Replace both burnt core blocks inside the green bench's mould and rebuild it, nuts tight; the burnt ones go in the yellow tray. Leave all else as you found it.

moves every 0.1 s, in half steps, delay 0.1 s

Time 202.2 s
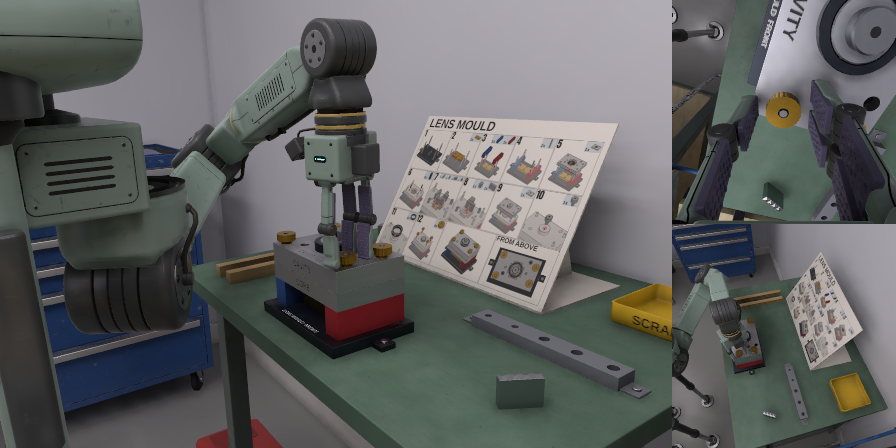C515 R498554421500600500561500579042e443532481

hold
hold
R500500500500500500479
hold
hold
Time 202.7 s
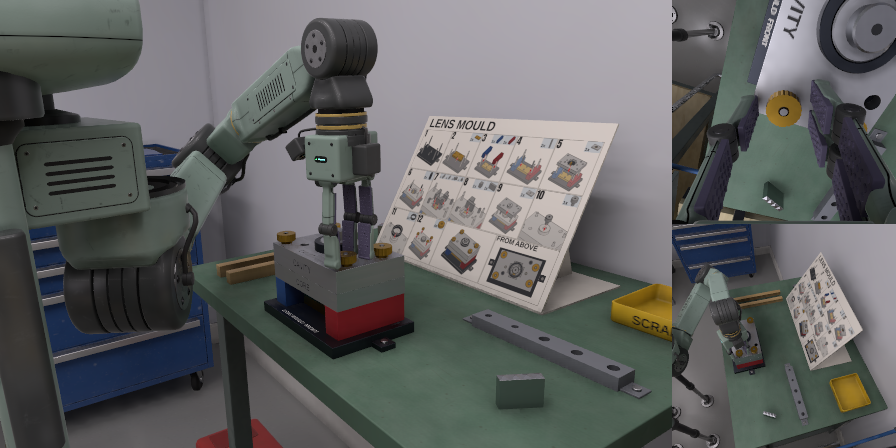C515 R498554421500600500561500579037e443532481

hold
hold
R500500502
hold
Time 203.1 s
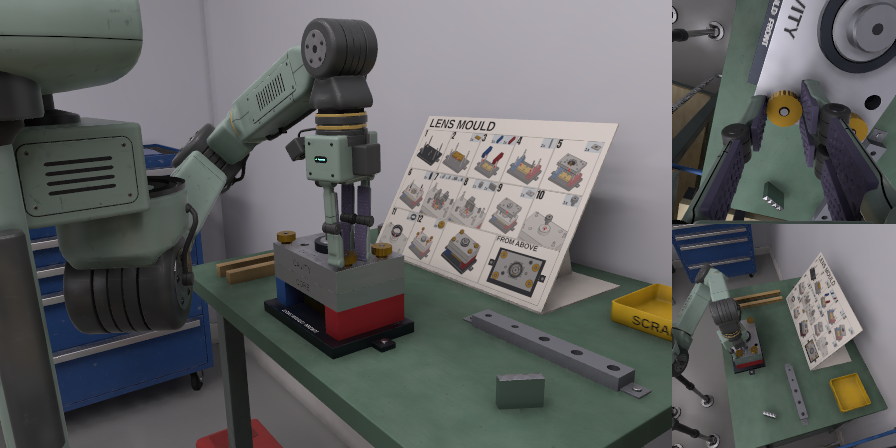C515 R498554421500600500561500579026e443532481

hold
R500500502500474500490
R500500502500430500500e457454487
R500500502500398500500
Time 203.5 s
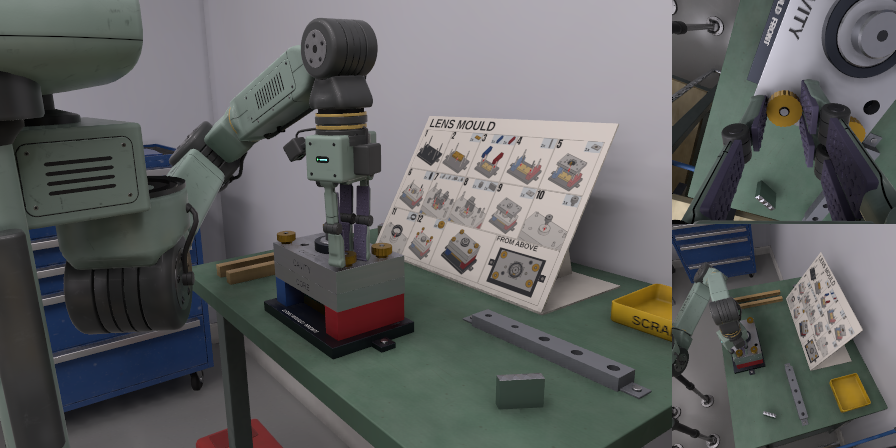C515 R498554421500600500542500591026e439528480

R500500502500386500500e436424469
R500500502500382500500
R500500502502382500500
R500500502502382502500e472460478
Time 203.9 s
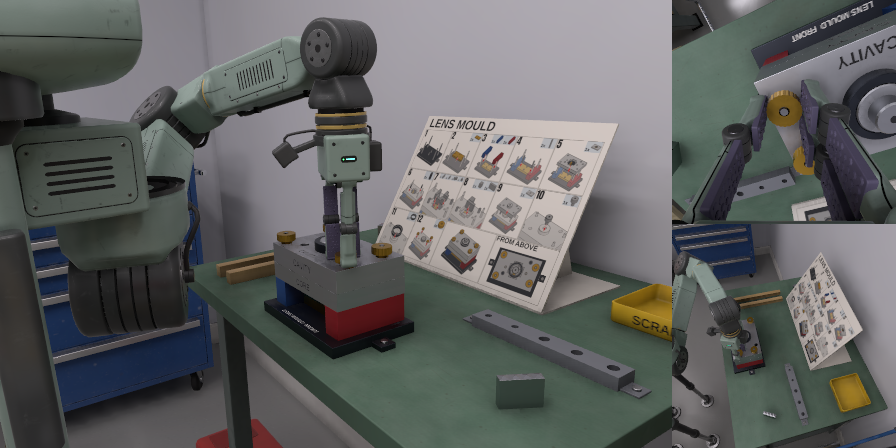C515 R498554421500600500462500592026e427513473

R500500502502384502500e494488494
R500500502502386502500e504500502
R498500502502382500500e502500500
R498500502502384500500e502500500
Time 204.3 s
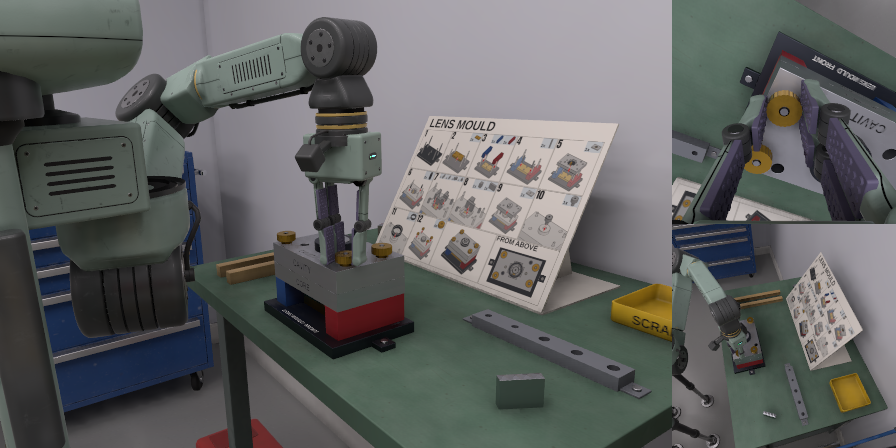C515 R498554421500600500406500533026e426512472

R498500502502386502500e496490494
R500500502500384502500e495488492
R500500500500384502500e498494496
R498500500500382502500e502500500
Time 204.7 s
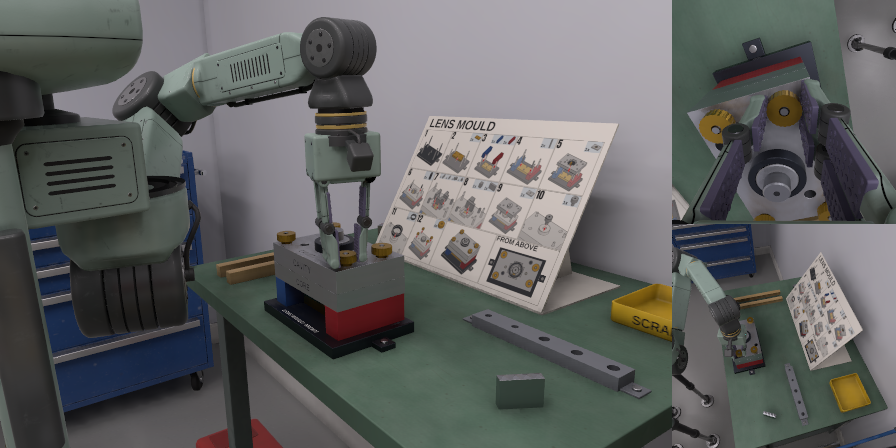C515 R498554421500600500411500453026e425510472

R498500500500382502500e502502502
R498500500500384502500e502500502
R498500500500384502500e502502502
R500500500500384502500e502502502
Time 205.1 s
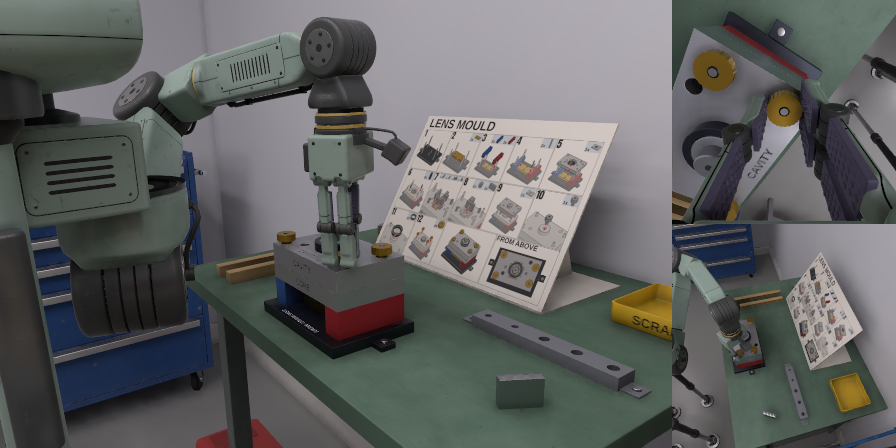C515 R498554421500600500476500403026e426511472

R500500500500384502500e502502502
R500500500500386500500e502502502
R500500500500386500500e502504502
R500500500500384500500e498498498
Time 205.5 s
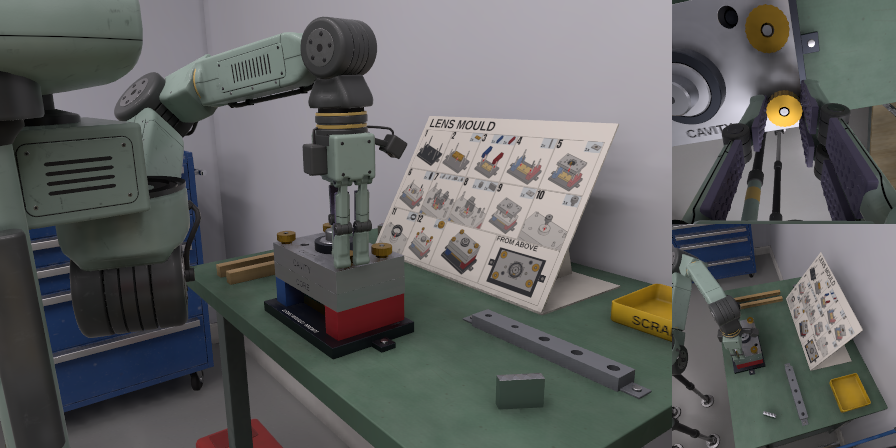C515 R498554421500600500556500417026e426511472

R500500500500384500500e496492494
R500500500500384500500e496494496
R500500500500382500500e498498498
R500498500502382500500e502502502
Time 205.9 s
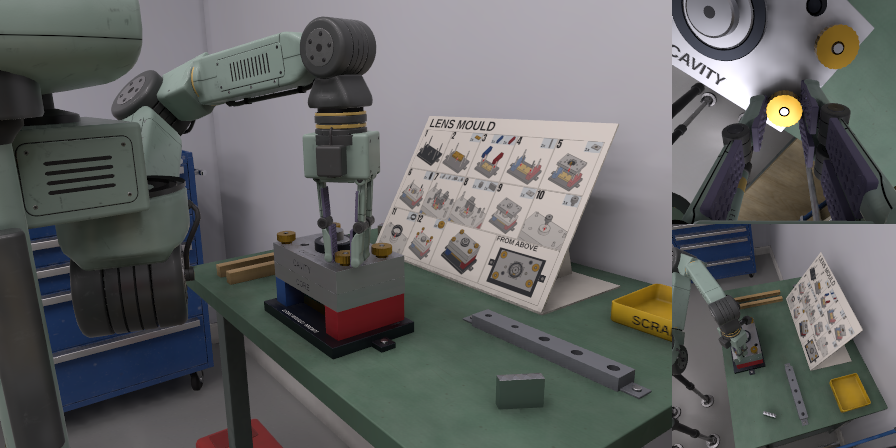C515 R498554421500600500599500486026e425510471

R500498500502386502500e489480487
R500498502500410502500
R500500502500452500500
hold
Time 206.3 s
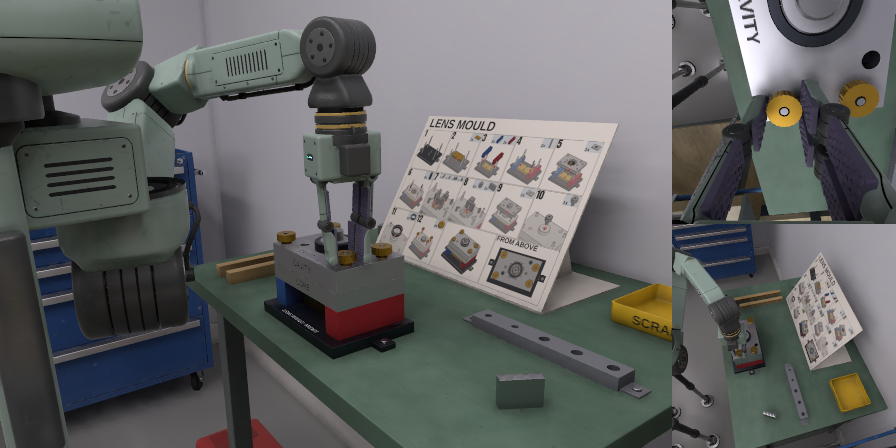C515 R498554421500600500589500546026e422506468

hold
R500500500500500500510
R500500502500500500508
hold
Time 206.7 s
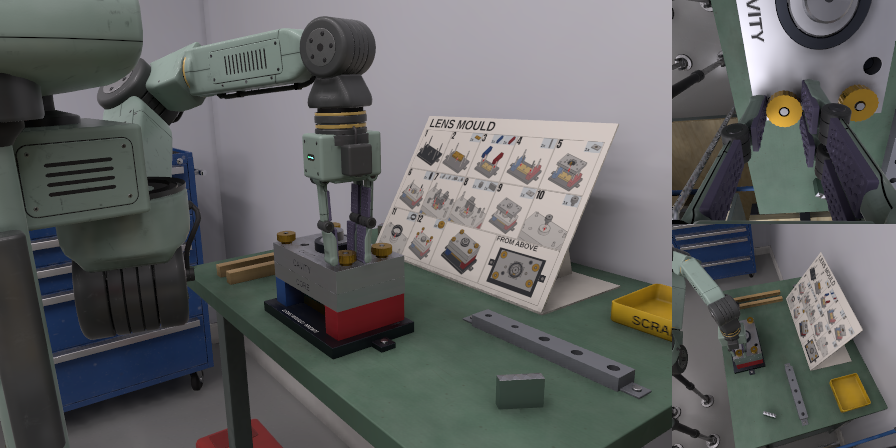C515 R498554421500600500588500547033e422506468

R500500500
R500500498500510500500
R500500498500552500500e528536528
R500500500500596500500
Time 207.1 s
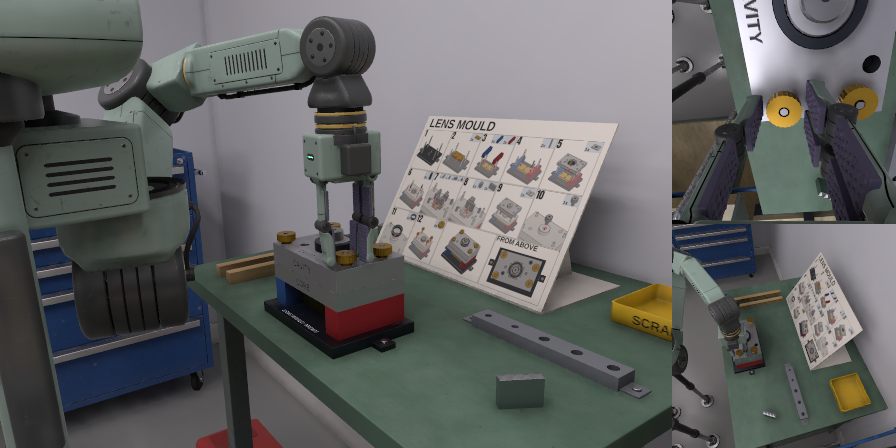C515 R498554421500600500594500534034e424508470

R500500502500620500500
R500500500500624500500e553564534
R500500500500624500500e535538517
R500500500500624500500e514510503
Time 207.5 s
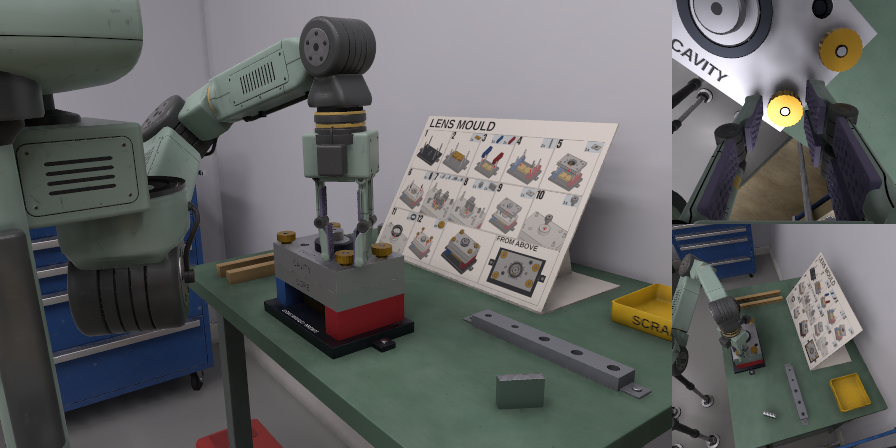C515 R498554421500600499586499449034e433521478

R500500500500624500500e500496498
R500500500500624500500e502498500
R500500500500622500500e500498500
R500500500500626500500e502500500
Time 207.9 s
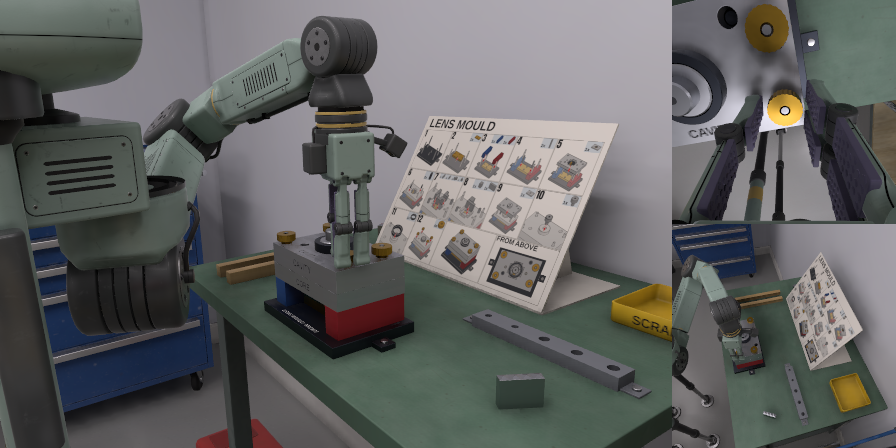C515 R498554421500600500514500401034e434521478

R500500500500626500500e500500500
R500500500500626500500e498496498
R500500500500622500500e500500500
R500500500498624500500e500502500
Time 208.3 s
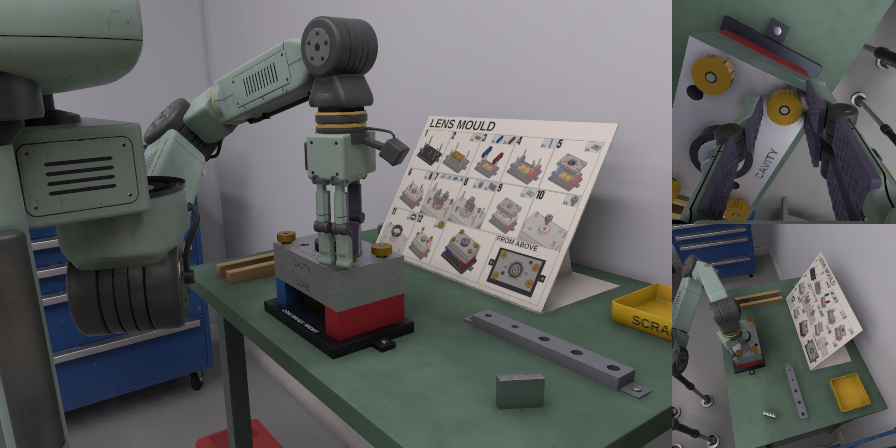C515 R498554421500600500432500427034e434521477

R502500500498626500500e502504502
R500500500500624500500e498498500
R500500500500626500500e498498500
R500500500500624500500e498498500
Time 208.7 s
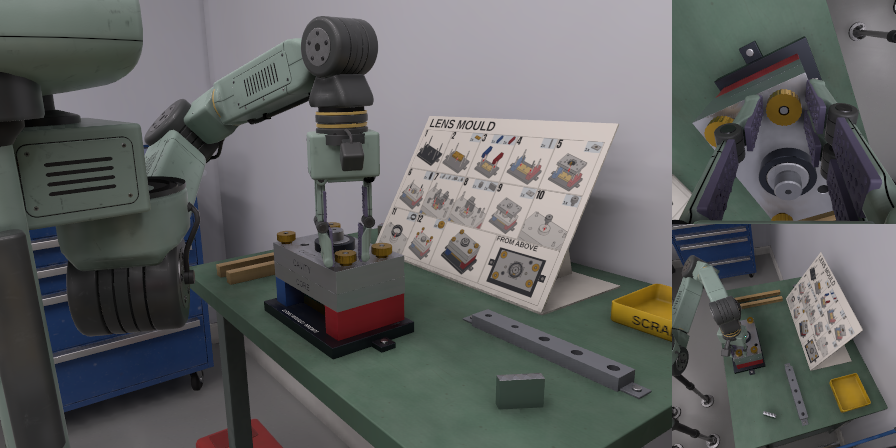C515 R498554421500600500400500508034e434521478

R500500500500626500500e500502502
R500500500500626500500e502502502
R500500500498626500500e498498498
R500500500498616500489e494494496
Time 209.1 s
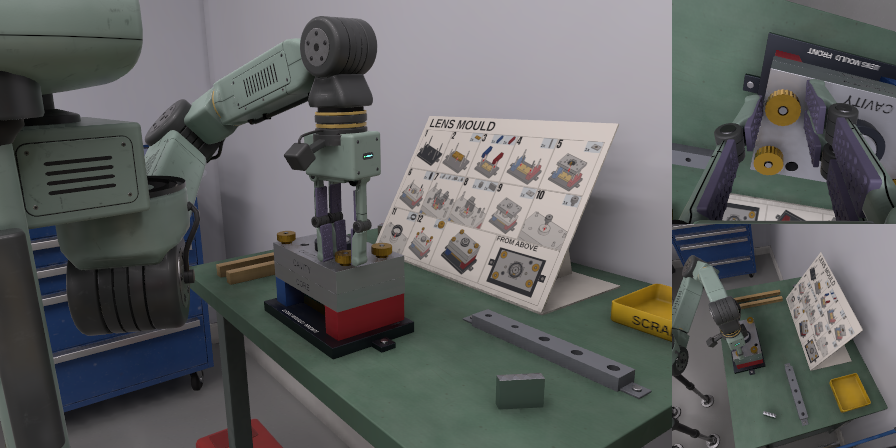C515 R498554421500600500445500583034e434522478

R500500500500576500500
hold
hold
R498500502500492500494
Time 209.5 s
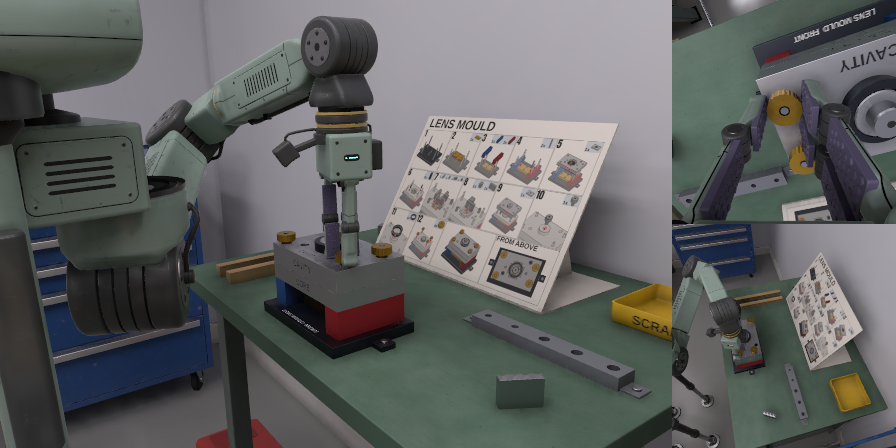C515 R498554421500600500476500597026e434522478

R498500502500450500500e469464482
R498500502500404500500
R498500502502376500500e451436463
R498500502502374502500e474462476
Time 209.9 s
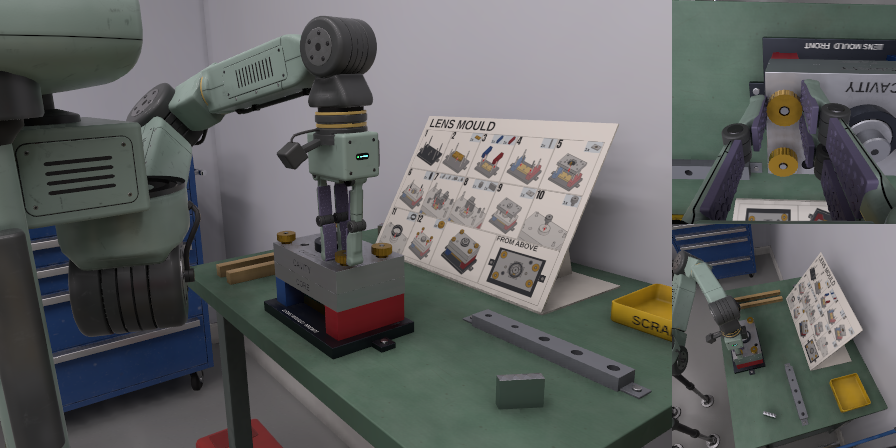C515 R498554421501600500429500570026e427512473

R498500502500372502500e491486491
R498500502500372502500e500498498
R498500502500374502500e500496498
R498500500502370502500e502498500
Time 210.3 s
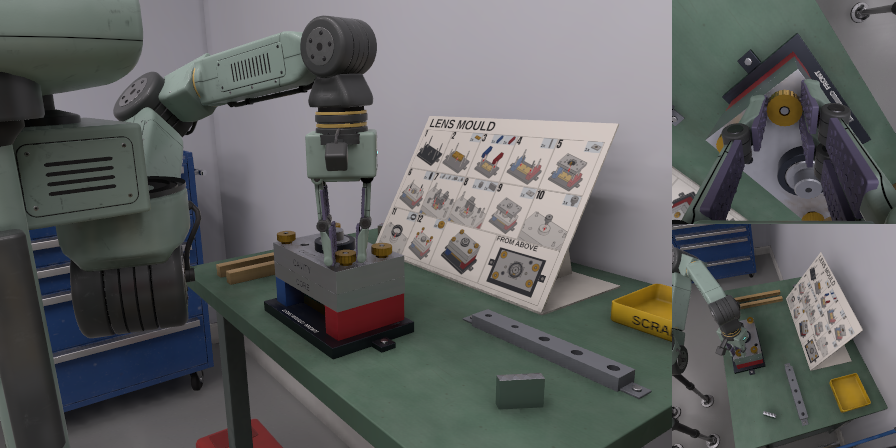C515 R498554421500600500401500487026e425511472

R498500500502372502500e500498500
R498500500500372502500e498498498
R498500500500374500500e500500500
R498500500500372500500e500500500
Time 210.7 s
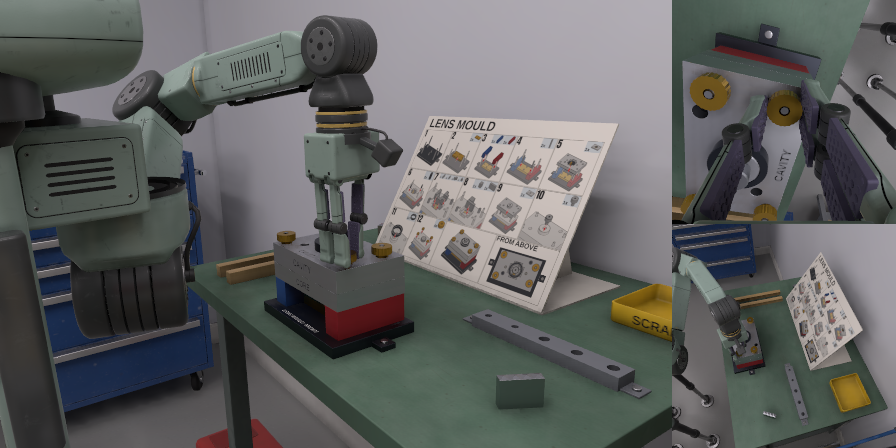C515 R498554421500600500449500414026e425510471

R498500500500374500500e500500500
R500500500500372500500e502504502
R500500500500376500500e500500500
R500500500500376500500e500498498
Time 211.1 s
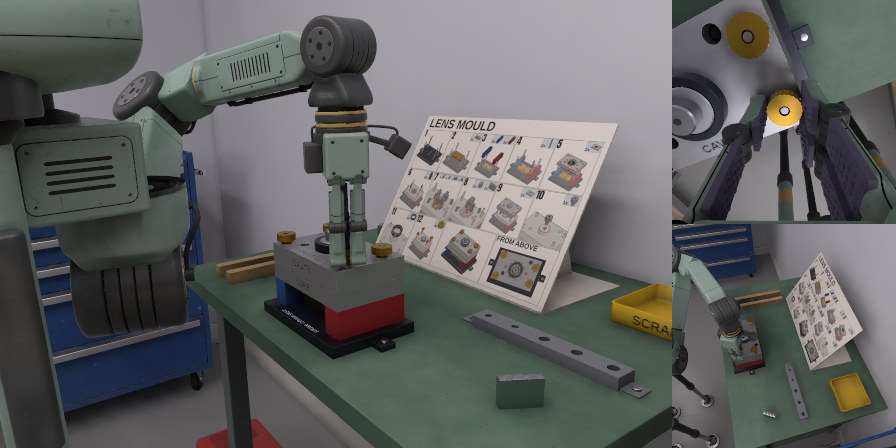C515 R498554421500600500537500407026e425510472

R500500500500376500500e496494496
R500500500500376500500e500498498
R500500500500374500500e504504502
R500500500500378502500e502498498
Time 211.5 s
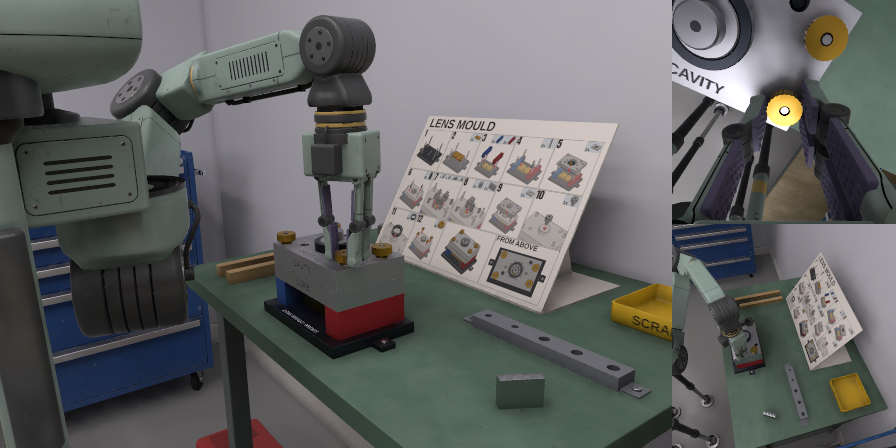C515 R498554421501600500596499471026e425510471

R500500502500376502500e491484489
R500500502502384502500e491484491
R500500502502424500500e498494496
R500500502500472500500
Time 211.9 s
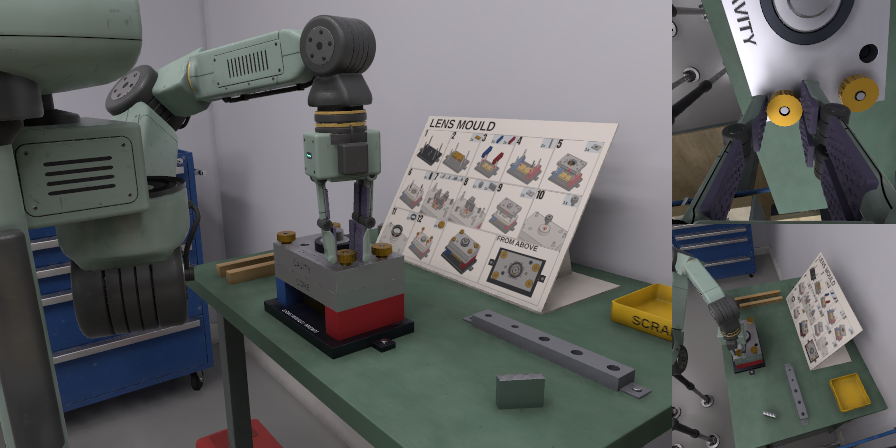C515 R498553421500600500589500545026e424508470

hold
hold
R500500502502500500510
R500500502502500500508
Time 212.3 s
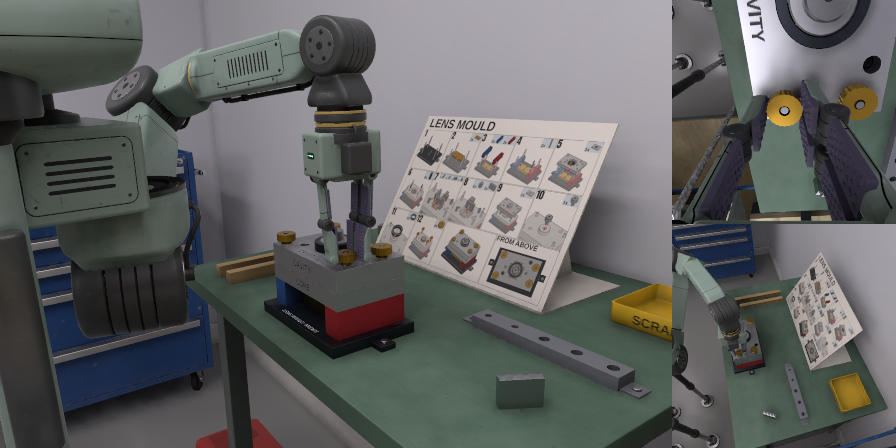C515 R498553421500600500588500547027e424508470

hold
hold
R500500500500528502500
R500500500500576502500
